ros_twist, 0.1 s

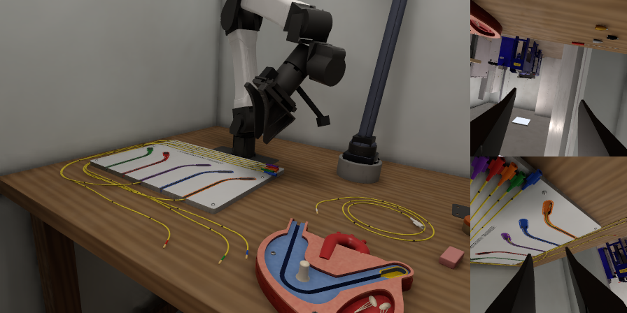R 195 -166 926, 53 -35 -77, 55 83 0, 40. L 355 299 945, 90 -12 -41, 14 99 1, 75. Camera 782 154 1089, -79 -53 -31, -57 82 5

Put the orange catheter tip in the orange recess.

finished: true
